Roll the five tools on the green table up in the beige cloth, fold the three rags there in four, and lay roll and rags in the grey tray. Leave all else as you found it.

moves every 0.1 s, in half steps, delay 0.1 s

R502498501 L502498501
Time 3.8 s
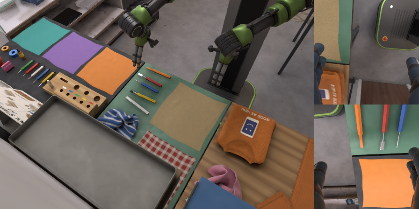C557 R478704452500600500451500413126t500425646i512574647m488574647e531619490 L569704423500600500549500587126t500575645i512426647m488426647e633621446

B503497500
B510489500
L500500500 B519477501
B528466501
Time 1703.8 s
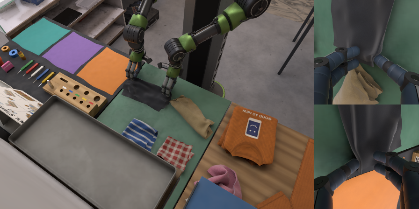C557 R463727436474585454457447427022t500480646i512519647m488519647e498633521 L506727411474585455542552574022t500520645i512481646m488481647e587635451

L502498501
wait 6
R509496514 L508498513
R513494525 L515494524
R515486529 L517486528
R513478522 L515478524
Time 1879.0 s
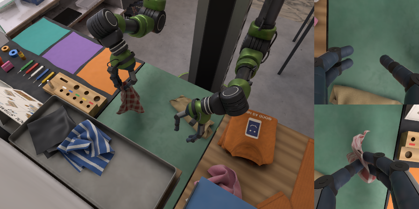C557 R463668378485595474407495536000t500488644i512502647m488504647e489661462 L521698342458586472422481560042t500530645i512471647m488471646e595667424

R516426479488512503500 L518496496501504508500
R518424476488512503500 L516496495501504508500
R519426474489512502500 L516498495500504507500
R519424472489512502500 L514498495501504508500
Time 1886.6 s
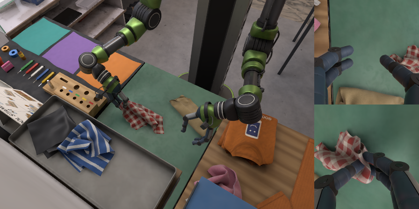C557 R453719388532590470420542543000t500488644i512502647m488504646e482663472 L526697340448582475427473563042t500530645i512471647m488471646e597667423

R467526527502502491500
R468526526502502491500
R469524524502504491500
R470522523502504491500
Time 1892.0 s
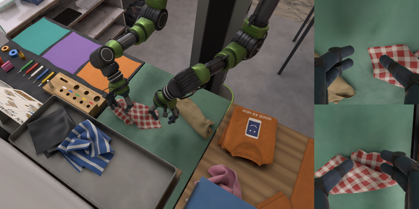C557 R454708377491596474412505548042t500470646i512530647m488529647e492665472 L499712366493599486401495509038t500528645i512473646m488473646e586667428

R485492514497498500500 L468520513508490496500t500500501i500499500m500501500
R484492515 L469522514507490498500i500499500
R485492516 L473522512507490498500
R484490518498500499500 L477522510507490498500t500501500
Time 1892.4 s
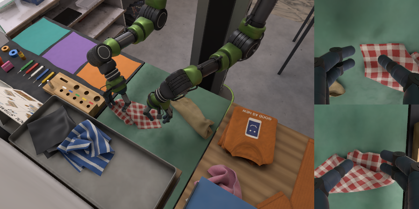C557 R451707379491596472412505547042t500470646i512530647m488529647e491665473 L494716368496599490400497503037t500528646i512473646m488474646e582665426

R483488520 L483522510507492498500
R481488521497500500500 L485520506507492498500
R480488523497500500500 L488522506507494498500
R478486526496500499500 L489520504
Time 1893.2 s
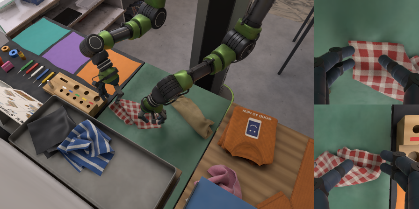C557 R443703388492595469412508546042t500470646i512530647m488529647e490666477 L489724370501600498400500496037t500528646i512473646m488474646e576663423

R477482533 L497518500506498499500
R481484531496500499500 L499520502503498500500
R481484528497500498500 L500518500
R484484528495498496500 L503520502
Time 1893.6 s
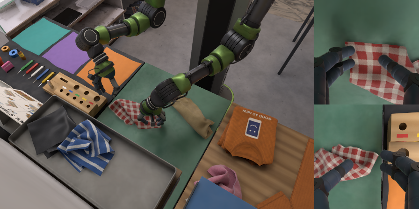C557 R439700393493594466412510546042t500470646i512530647m488529647e489666479 L488728370501600500400501494037t500528646i512473646m488474646e575662422

R485484526495498496500 L502516501
R491488518 L503512502
R496494509
R500498503
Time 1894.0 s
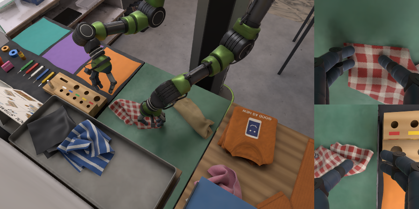C557 R437698397495593464411512545042t500470646i512530647m488529647e489666480 L488729370501600499400501494037t500527645i512473646m488474646e575662422

Lm500499500
hold
Lt500497500i500504500m500503500
Lt500496500m500504500
Li500505500
Lt500496500i500504500m500504500
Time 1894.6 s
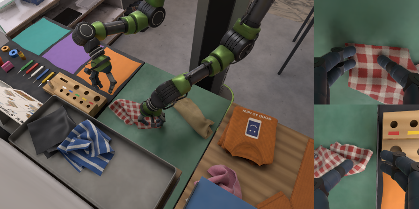C557 R437699397495593464411512545042t500470646i512530647m488529647e489666480 L488729370500600499400500494031t500525645i512476646m488476646e575662422

Lt500496500i500504500m500504500
Li500504500
Lt500496500i500504500m500504500
Li500504501m500504501
Lt500497501i500504501
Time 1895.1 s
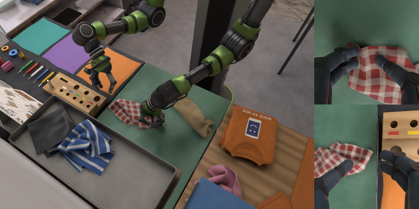C557 R437699397495593464411512545042t500470646i512530647m488529647e489666480 L488729370501600499400501494022t500520645i512481646m488481646e575662422

Lt500497501i500504501m500504501
Lt500496501i500505500m500505500
Lt500495500i500506500m500505500
Lt500495500i500506500m500505500
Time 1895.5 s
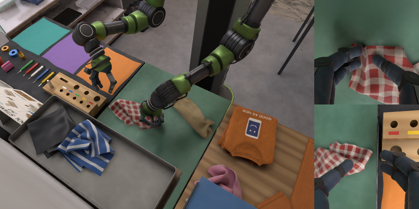C557 R437699397495593464411512545042t500470646i512530647m488529647e489666480 L488729370501600499400501494013t500516646i512486647m488486647e575662422

L504506501t500495500i500506500m500505500
Lt500495500i500505500m500505500
Lt500495500i500506500m500505500
Lt500495500i500506500m500505500
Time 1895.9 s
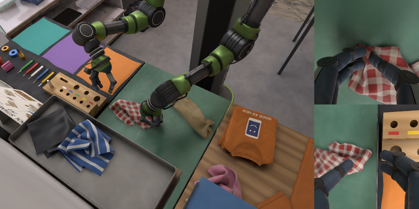C557 R437698397495593464411512545042t500470646i512530647m488529647e489666480 L488729370501600499400501494003t500511646i512492647m488490647e575662421

Lt500500499i500506500m500506500
Lt500500499i500507499m500506499
Li500503499m500507499
Lt500495498i500504498m500503498
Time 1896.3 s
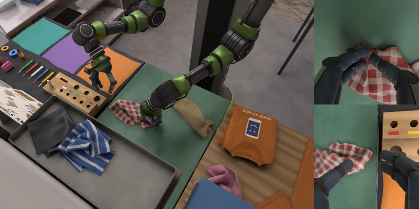C557 R437698397495593464411512545042t500470646i512530647m488529647e489666480 L488729370501600499400501494001t500513646i512496647m488495647e575662421

Lt500488496i500508496m500507497
Lt500483493i500512494m500510494
Lt500483492i500513493m500512494
Lt500485493i500512494m500511495
hold
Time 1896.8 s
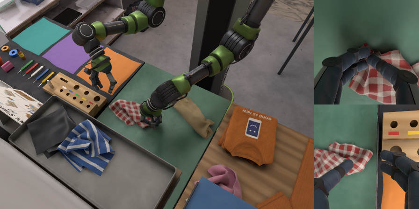C557 R437699397495593464411512545042t500470646i512530647m488529647e489666480 L488729370501600499400501494000t500509645i512497646m488496646e575662421

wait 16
L502484504
L499462504
L496442505
L496436505
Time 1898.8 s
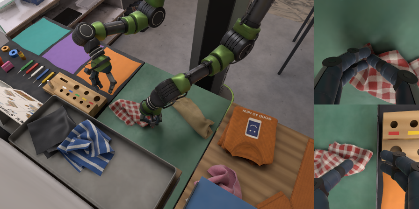C557 R437699397495593464411512545042t500470646i512530647m488529647e489666480 L488725370501600500400501494000t500509645i512497646m488496646e575663422

L492438507497504500500
L488438509495508504500
L484438511492510504500
L483438512492510504500
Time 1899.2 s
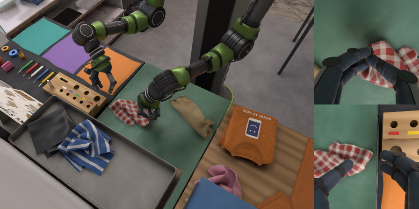C557 R437699397495593464411512545042t500470646i512530647m488529647e489666480 L486714371499600497400499498000t500509645i512497646m488496646e575663423

L480438513492510504500
L479438511492510504500
L480438510489512504500
L481438508489512504500
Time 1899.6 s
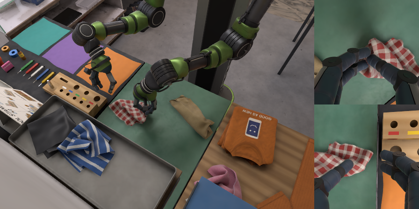C557 R437699397495593464411512545042t500470646i512530647m488529647e489666480 L482705373497600493400497503000t500509645i512497646m488496646e574662423

L484436508490512503500
L486436505492512504500
L488436503490512503500
L488436503490512503500
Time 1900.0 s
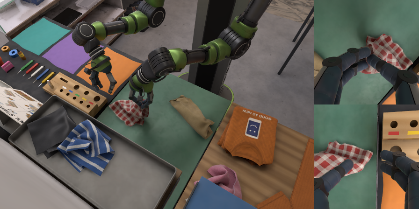C557 R437699397495593464411512545042t500470646i512530647m488529647e489666480 L479693374494599486401495512000t500509645i512498646m488496646e571661423

L488436503490512503500
L487436500490512503500
L487436498490512503500
L488436496490512503500
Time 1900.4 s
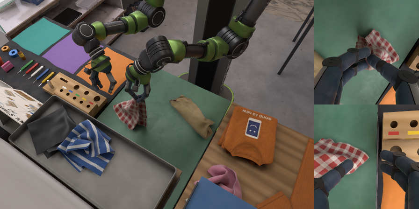C557 R437699397495593464411512545042t500470646i512530647m488529647e489666480 L476682374491598481402495519000t500509645i512498646m488496646e568660422

L489436494490512503500
L492436494489512504500
L494438495489512502500
L495438494489512502500
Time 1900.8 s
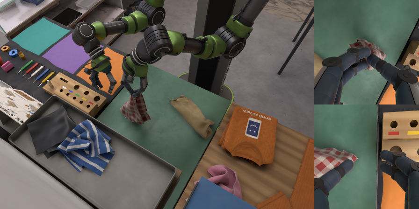C557 R437699397495593464411512545042t500470646i512530647m488529647e489666480 L474671373488596475404494527000t500509645i512498646m488496646e565658420

L496438492489510502500
L499440492490510503500
L499438492490510503500
L502440491489510502500
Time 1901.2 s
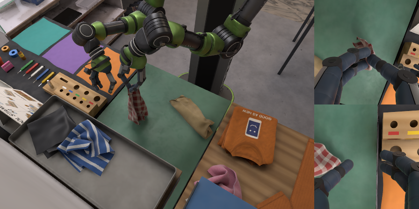C557 R437699397495593464411512545042t500470646i512530647m488529647e489666480 L473661371485594470406495533000t500509645i512498646m488496646e561656418

L503440490489508502500
L504440488489508502500
L504440488490508500500
L505440486490510500500
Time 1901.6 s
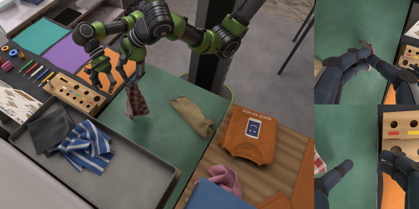C557 R437699397495593464411512545042t500470646i512530647m488529647e489666480 L473652369483592465407497538000t500509645i512498646m488496646e559654417

L506442485489510502500
L508442483490510503500
L509442484490508503500
L510442483490508500500
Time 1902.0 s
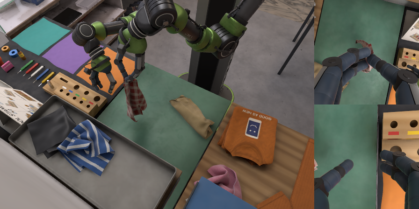C557 R437699397495593464411512545042t500470646i512530647m488529647e489666480 L474640366479589460410499544000t500509645i512498646m488496646e555650413

L512442481489508502500
L512446481489508502500
L510462487
L506480495497504500500
